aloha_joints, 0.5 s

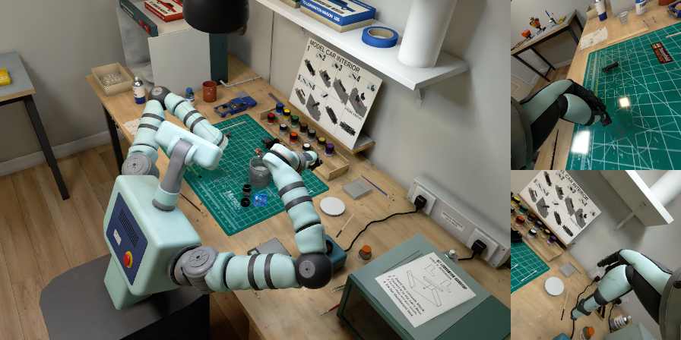R joints 129 80 -54 118 111 -107 97, 561 -159 1064, 33 7 -94, 94 10 34, 60, tips 13 -10 103, 13 89 104, 5 36 63. L joints 135 81 -94 137 166 -145 -95, 434 268 844, 31 4 -95, 50 -86 13, 0, tips 13 -33 104, 20 -45 105, 5 -46 105. Torso joints 53. Base. Camera -113 -844 1889, 43 62 -66, 84 -55 3
[2.361, 1.419, -1.636, 2.391, 2.889, -2.531, -1.665, 0.00, 0.013, -0.033, 0.104, 0.020, -0.045, 0.105, 0.005, -0.046, 0.105, 2.258, 1.392, -0.937, 2.055, 1.937, -1.861, 1.695, 0.75, 0.013, -0.010, 0.103, 0.013, 0.089, 0.104, 0.005, 0.036, 0.063, 0.053, 0.000, 0.000, 0.000]

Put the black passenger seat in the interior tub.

[2.512, 1.271, -1.814, 2.079, 2.686, -2.431, -2.127, 0.00, 0.014, -0.044, 0.101, 0.019, -0.039, 0.104, 0.005, -0.041, 0.103, 2.258, 1.392, -0.937, 2.054, 1.936, -1.861, 1.695, 0.75, 0.013, -0.010, 0.103, 0.013, 0.089, 0.104, 0.005, 0.036, 0.063, 0.053, 0.000, 0.000, 0.000]
